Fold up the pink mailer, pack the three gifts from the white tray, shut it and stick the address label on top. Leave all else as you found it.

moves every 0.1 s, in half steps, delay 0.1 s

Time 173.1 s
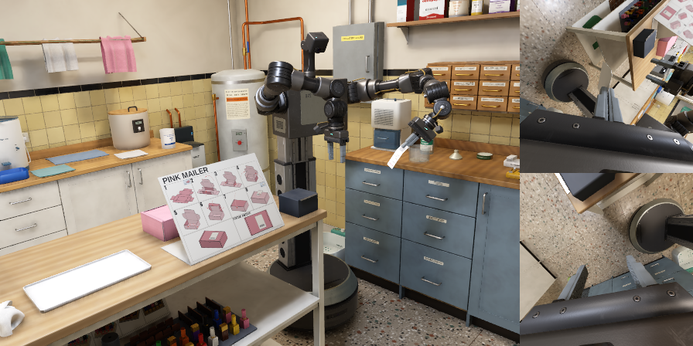C516 R580615685501600497452503588070e523524676 L651606694429571498429429499000e691542761

L496500499 B500500523
R496500499 B500500512
L496500496 B499500505
B496500505
R497500500 B491500511
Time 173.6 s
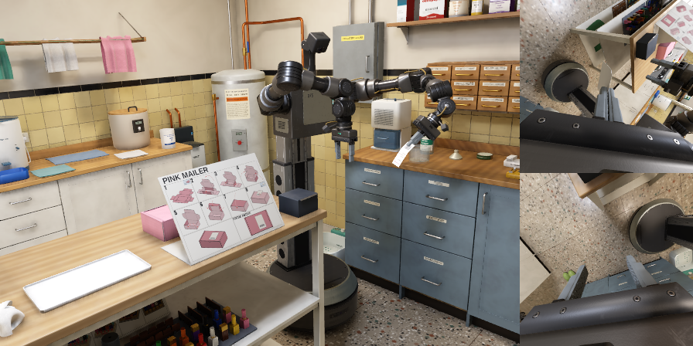C516 R585615687502600497448503585070e529524675 L656607698429571495430429495000e692543768

B487500517
B482499523
R502498504 L503498506 B477499529
B473499533
R500498503 B469499538
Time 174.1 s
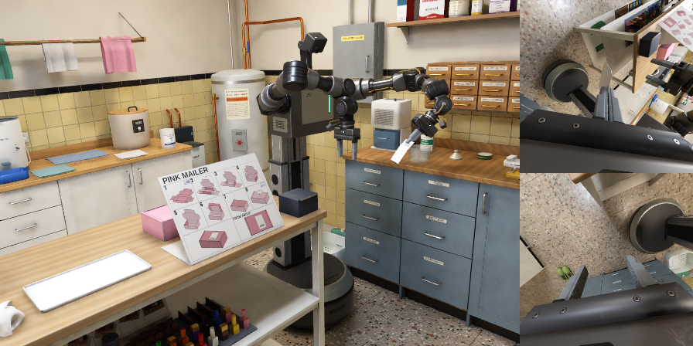C516 R590615697502600497441503581070e534524679 L660607715430571489430429489000e691543784

B465498545
B462498550
L500498506 B458498554
R500498503 B454498558
B450497564
